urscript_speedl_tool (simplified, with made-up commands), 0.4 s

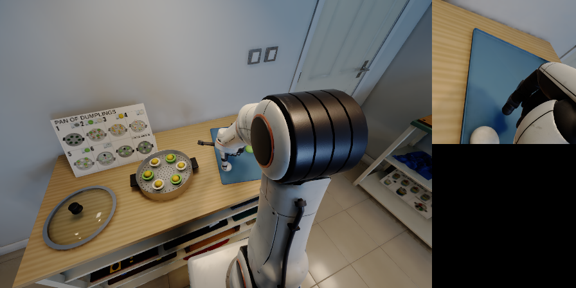R 58 678 583, 0 100 0, 26 0 97, 47, tips 21 19 177, 21 114 178, 9 62 105, -14 57 94, -30 56 85. Base. Camera 748, 0 70 72, 100 0 0

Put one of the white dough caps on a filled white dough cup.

speedl(in_tool([-0.002, 0.002, 0.011, 0.00, 0.00, 0.00]), a=5)
rq_move(165)
set_thumb([0.000, 0.000, 0.000])
set_index([0.000, 0.000, 0.000])
set_middle([0.000, 0.000, 0.000])
set_ring([0.000, 0.000, 0.000])
set_little([0.000, 0.000, 0.000])
set_base([0.000, 0.000, 0.000])
